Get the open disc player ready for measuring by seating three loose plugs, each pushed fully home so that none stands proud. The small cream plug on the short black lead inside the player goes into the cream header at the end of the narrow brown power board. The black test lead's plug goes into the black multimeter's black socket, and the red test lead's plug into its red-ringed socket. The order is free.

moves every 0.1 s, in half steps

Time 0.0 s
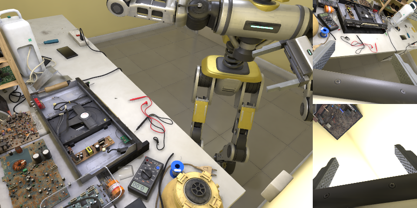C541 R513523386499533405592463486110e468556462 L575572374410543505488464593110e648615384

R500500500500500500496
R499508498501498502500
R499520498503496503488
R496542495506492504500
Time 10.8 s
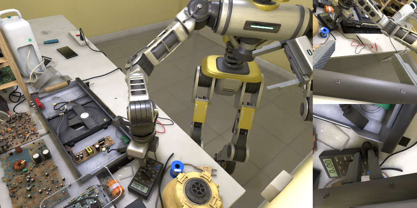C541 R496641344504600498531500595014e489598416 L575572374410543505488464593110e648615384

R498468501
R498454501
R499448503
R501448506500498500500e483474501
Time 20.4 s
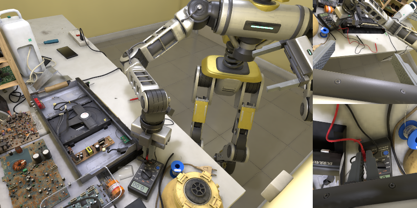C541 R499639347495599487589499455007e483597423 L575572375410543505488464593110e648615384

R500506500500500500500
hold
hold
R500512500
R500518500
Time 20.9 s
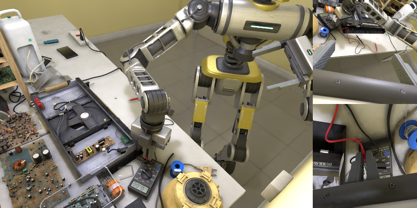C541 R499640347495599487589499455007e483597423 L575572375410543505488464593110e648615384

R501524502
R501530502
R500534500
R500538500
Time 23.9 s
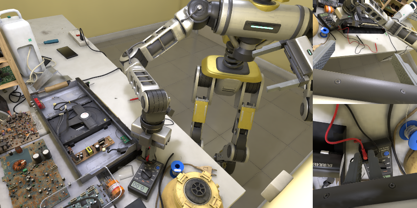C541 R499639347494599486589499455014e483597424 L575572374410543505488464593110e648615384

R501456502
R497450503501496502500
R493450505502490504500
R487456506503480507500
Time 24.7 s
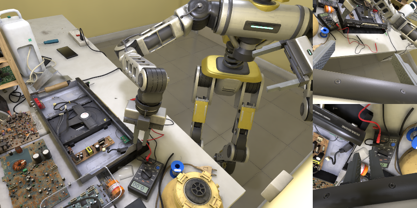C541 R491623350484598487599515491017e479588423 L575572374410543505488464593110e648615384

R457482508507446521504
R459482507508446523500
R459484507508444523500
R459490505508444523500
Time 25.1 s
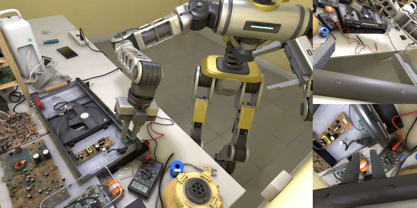C541 R482620351474595484590530532021e475583427 L575572374410543505488464593110e648615384

R459496505508444523500
R461502506507446521500
R461508506507446521500
R463514505507448521500
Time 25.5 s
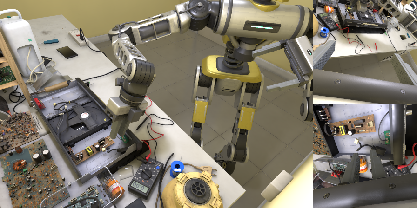C541 R474621352467591477563540566021e472579433 L575572374410543505488464593110e648615384

R467518504507448521500
R471518499507448521500
R478518494507448521500
R483518492507452521500
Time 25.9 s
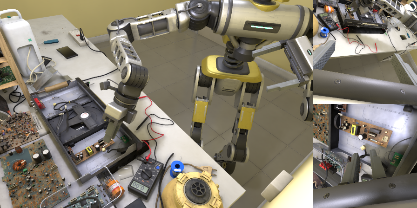C541 R468625352463587468527543586021e470577439 L575572374410543505488464593110e648615384

R490518491507458517500
R495512493505470511500
R497508497503482507500
R497504499502492504500
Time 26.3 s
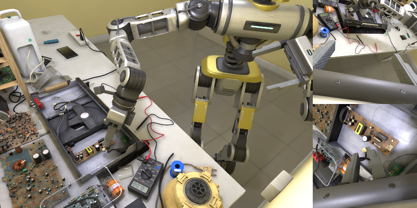C541 R467627351463585463505541591021e470577441 L575572374410543505488464593110e648615384

hold
hold
hold
R499500498498500496500
R497504497499500494500
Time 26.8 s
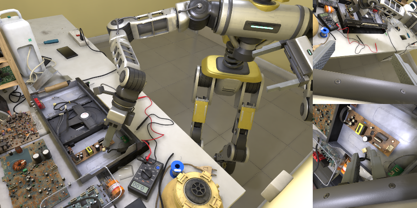C541 R467627351464586463506542591021e470576441 L575572374410543505488464593110e648615384

R493508499500502491500
R493512494499502487500
R491516493499502487500
R491518493500502491500
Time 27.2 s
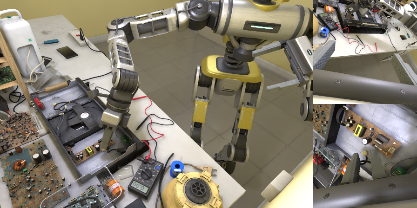C541 R465630350471588463510541590021e470577441 L575572374410543505488464593110e648615384

R493518494502500495500
R495516493
R498512494
R498506496
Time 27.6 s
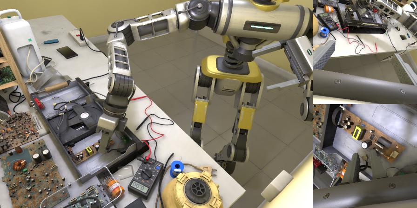C541 R464633348473589464511540591021e470578440 L575572374410543505488464593110e648615384

hold
R500502500
R500500500500500500479
hold
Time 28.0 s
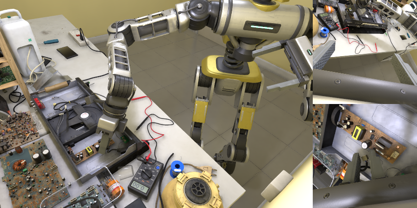C541 R464633348473589464511540591010e470578439 L575572374410543505488464593110e648615384

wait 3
R500500500
hold
hold
R501498502500502500500
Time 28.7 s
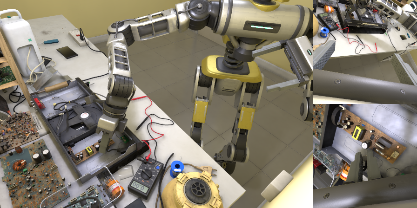C541 R464633348473589464511540591010e470578439 L575572374410543505488464593110e648615384

R503494503499506498500
R506490504498510496500
R509488507499514492500
R511488510497518482500
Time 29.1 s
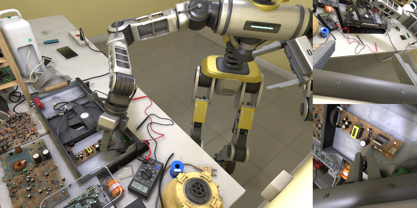C541 R465632349473590465517541590010e470578440 L575572374410543505488464593110e648615384

R510490513493522475500
R510492518490524467500
R508494518489524464500
R507494517488522462500
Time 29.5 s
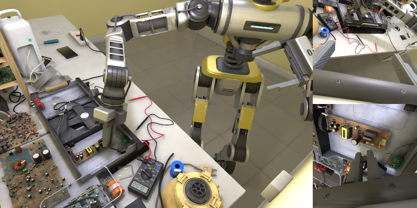C541 R467630353488592463543539582010e469575445 L575572374410543505488464593110e648615384

R507494517486520463500
R509496516484518463500
R508498514483516461500
R507500512481516460500
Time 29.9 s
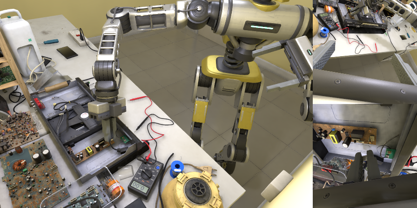C541 R469629356508588453564532570010e468569453 L575572374410543505488464593110e648615384

R505500511479514461500
R506500513477514462500
R506500513476514460500
R504498509479512466500
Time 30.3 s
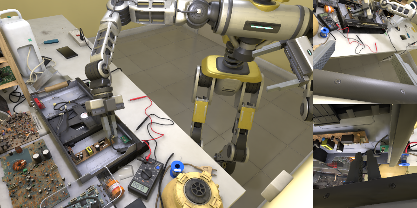C541 R470630358526574437579521558010e467563459 L575572374410543505488464593110e648615384

R501498506484510472500
R502498506489508479500
R501498506492506486500
hold
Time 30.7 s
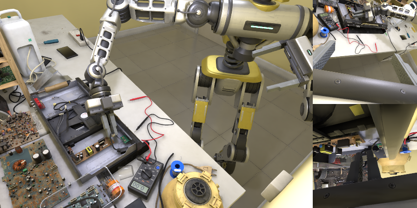C541 R470629360532563429585514551010e468561460 L575572374410543505488464593110e648615384

R500498500
hold
hold
R500498500500500500510
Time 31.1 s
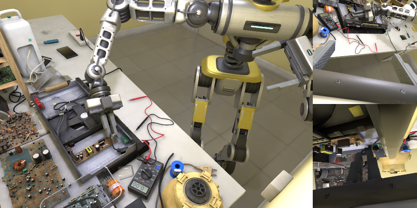C541 R470629359533562429585513551010e468561460 L575572374410543505488464593110e648615384

R500498500500500500506
hold
hold
hold
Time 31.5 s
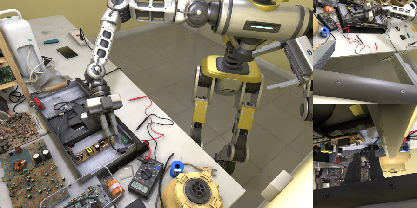C541 R470629359533562429585513551016e468561460 L575572374410543505488464593110e648615384

R502500504
R499496507
R496492511
R494488511
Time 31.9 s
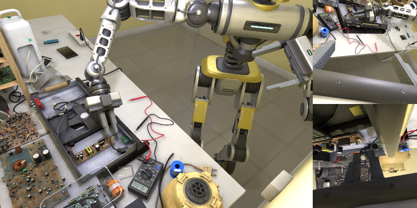C541 R470628361532562429585513550016e468559461 L575572374410543505488464593110e648615384

R493488514
R493488514
R496490511
R499494507
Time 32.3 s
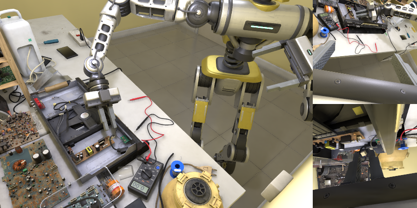C541 R469626364533562429585513550016e468556463 L575572374410543505488464593110e648615384

hold
R498498501
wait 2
R502498499502498504500
R503498497508494508503
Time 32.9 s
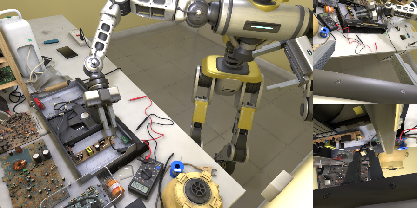C541 R468625364532563429585514551016e468555463 L575572374410543505488464593110e648615384

R504496494515488515500
R505494491520484522500
R506490489525480528500
R505488487530476535500
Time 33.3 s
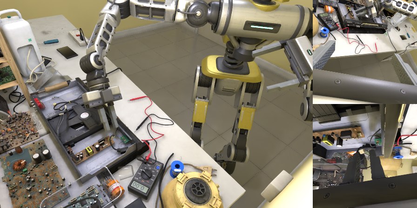C541 R470624362530577443575518563019e468559460 L575572374410543505488464593110e648615384

R499488487534478538500
R498492490534478538503
R502494490533478536500
R507496491533476536500
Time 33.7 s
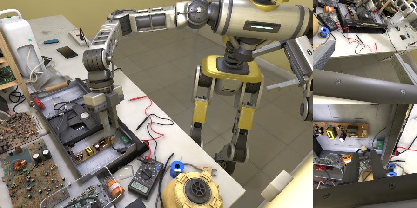C541 R470621359514594468558519579022e468574449 L575572374410543505488464593110e648615384

R510500493533476536500
R511502495533476536500
R511502495533476536500
R510502493533476536500
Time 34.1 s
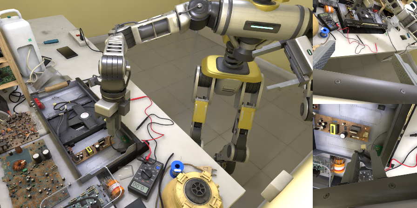C541 R473621358491599492539511592022e472580433 L575572374410543505488464593110e648615384

R509506496533476536500
R507508497533476536500
R507508497534474538500e522490445
R507510497534474538500e519476448
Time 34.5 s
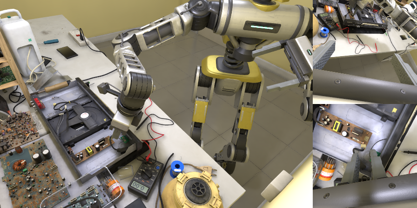C541 R474623357464592513520494598022e478581420 L575572374410543505488464593110e648615384

R504510498530478533500e517476458
R504508500525482526500e515480465
R504506500517486519500e512482473
R502504499512492512500
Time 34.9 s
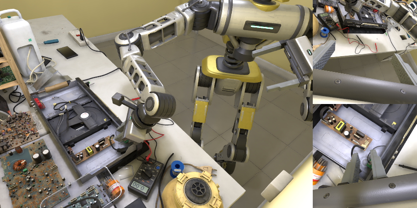C541 R475624357443579522509479597022e481576412 L575572374410543505488464593110e648615384

R500502500507496506500
hold
hold
R500502500e497490499
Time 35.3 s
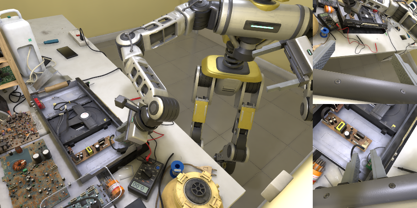C541 R475624357441577524508476597022e482576411 L575572374410543505488464593110e648615384

R496506502500500500496e496488502
R493508503e496490502
R491512504
R491512504
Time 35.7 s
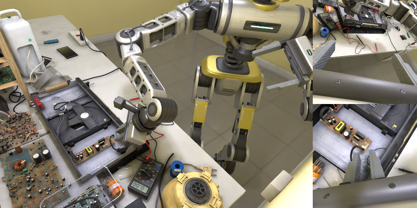C541 R474626357441577524508476597018e481574411 L575572374410543505488464593110e648615384

R488512503
R488512503
R491510504
R494506502
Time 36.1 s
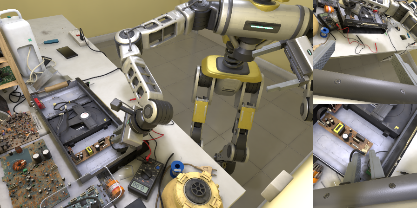C541 R472629358441577524508476597018e480575412 L575572374410543505488464593110e648615384

R496504502498502501500
R497504499487518506500
R498502496474534509495
R500500496470538511500
